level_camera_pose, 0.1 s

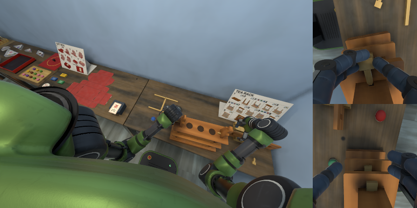R 540 680 190, 11 99 -9, -13 -8 -99, 66, tips 0 -42 145, 12 40 146, -12 41 146. L 121 710 287, -1 100 -2, 53 2 85, 11, tips 0 20 145, 12 -2 144, -12 -15 147. Base. Camera 1720, 0 86 51, 100 0 0
R635670297511599491487492401066t500500500i500500500m500500500 L530678322499600498553502585011t500500500i500500500m500500500 B500500500

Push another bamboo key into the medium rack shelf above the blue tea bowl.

R635670298511599491487492401066m500501500 L531678322499600498554502584000t500495498m500510496
